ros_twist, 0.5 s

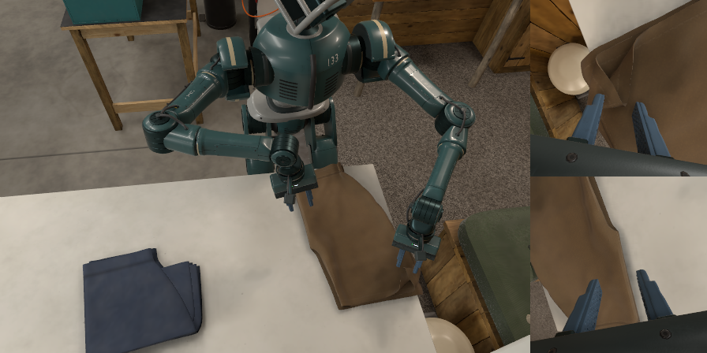R 444 -99 174, 15 21 -97, -2 -98 -22, 43. L 619 179 33, 28 -7 -96, -63 -77 -13, 35. Base. Camera 971 -303 1086, -57 11 -82, 20 98 0

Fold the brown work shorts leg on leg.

right_twist: {linear: {x: 0.000, y: 0.000, z: 0.000}, angular: {x: 0.00, y: 0.00, z: 0.00}}
right_gripper: {position: 0.043}
left_twist: {linear: {x: 0.002, y: -0.001, z: -0.017}, angular: {x: 0.00, y: 0.00, z: 0.00}}
left_gripper: {position: 0.031}
cmd_vel: {linear: {x: 0.000, y: 0.000}, angular: {z: 0.000}}
